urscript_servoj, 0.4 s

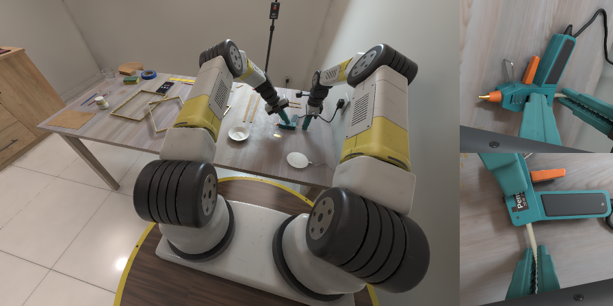R joints 9 67 14 59 -27 56 -79, 764 -182 23, 1 0 -100, 100 0 1, 6. L joints 4 72 19 61 16 45 -6, 761 -86 44, 5 -63 -78, 6 -78 63, 0. Camera -59 19 650, 64 17 -75, 25 -97 0
servoj([0.1643, 1.1775, 0.2435, 1.0324, -0.4723, 0.9758, -1.3732]) # right
rq_move(242) # right
servoj([0.0685, 1.2544, 0.3330, 1.0684, 0.2856, 0.7861, -0.1003]) # left
rq_move(255) # left

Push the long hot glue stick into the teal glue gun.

servoj([0.1592, 1.1918, 0.2618, 1.0091, -0.4792, 0.9940, -1.4337]) # right
rq_move(255) # right
servoj([0.0626, 1.2671, 0.3217, 1.0637, 0.2777, 0.7770, -0.0966]) # left
